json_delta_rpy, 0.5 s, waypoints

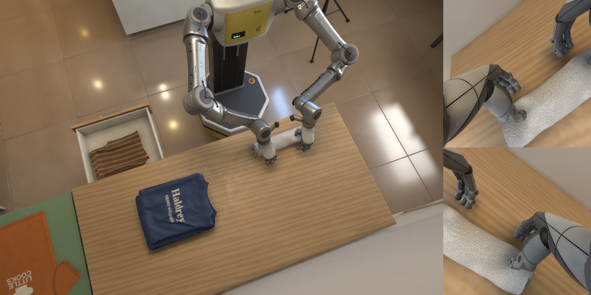R 657 -56 846, -24 9 -97, 97 9 -23, 49, tips 13 18 134, 25 84 136, 6 84 135, -12 84 131. L 648 115 846, -25 -9 -96, -97 9 24, 49, tips 13 -18 134, 25 -84 135, 6 -84 136, -12 -84 131. Base. Camera 1081 -469 2459, -31 11 -94, 33 94 0

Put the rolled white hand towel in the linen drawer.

{"right": {"position": {"x": -1.5, "y": 0.4, "z": 15.0}, "rotation": {"roll": 0.2, "pitch": -3.0, "yaw": 0.0}, "grip": 0.61, "thumb": {"thumb_x": -1.3, "thumb_y": -7.8, "thumb_z": 0.0}, "index": {"index_x": 0.0, "index_y": 7.3, "index_z": 0.0}, "middle": {"middle_x": 0.0, "middle_y": 7.4, "middle_z": 0.0}, "ring": {"ring_x": 0.0, "ring_y": 7.4, "ring_z": 0.0}}, "left": {"position": {"x": 0.0, "y": 0.3, "z": 15.4}, "rotation": {"roll": 0.1, "pitch": -3.6, "yaw": 0.1}, "grip": 0.60, "thumb": {"thumb_x": -1.8, "thumb_y": 8.1, "thumb_z": 0.0}, "index": {"index_x": 0.0, "index_y": -6.9, "index_z": 0.0}, "middle": {"middle_x": 0.0, "middle_y": -6.9, "middle_z": 0.0}, "ring": {"ring_x": 0.0, "ring_y": -7.3, "ring_z": 0.0}}, "base": {"forward": 0.1, "left": -0.1, "turn_left": 0.0}}
